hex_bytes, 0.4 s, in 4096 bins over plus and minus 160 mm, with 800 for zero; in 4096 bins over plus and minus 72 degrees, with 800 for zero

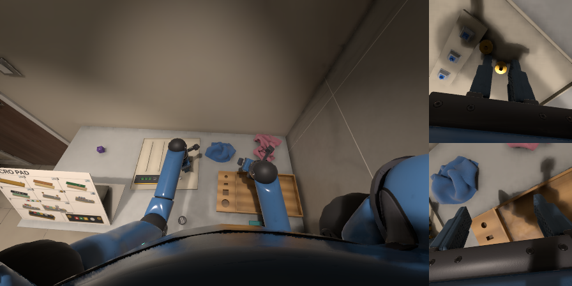R 163 678 310, 2 87 50, 92 18 -34, 94. L -158 820 363, 0 100 1, 46 0 -89, 26. Base. Camera 840, 0 84 54, 100 0 0

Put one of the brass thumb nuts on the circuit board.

8008008008008008000007FB8088017FC7FE804FF8800800800
